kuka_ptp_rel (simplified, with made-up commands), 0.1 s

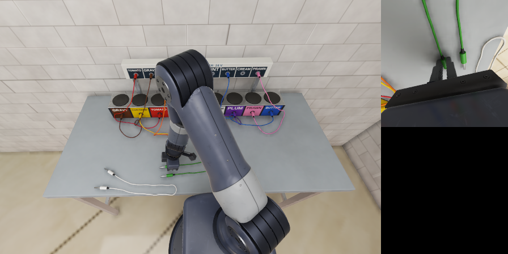R joints -36 55 109 52 15 -113, 331 256 794, -4 23 -97, -99 -16 0, 12. Torso joints 557. Base. Head 0 55. Camera 13 154 1571, 57 0 -82, 0 -100 0

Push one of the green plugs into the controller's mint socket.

PTP_REL {A1 -0.05, A2 -2.49, A3 0.92, A4 -4.19, A5 1.00, A6 4.40}
GRIP(0.1)
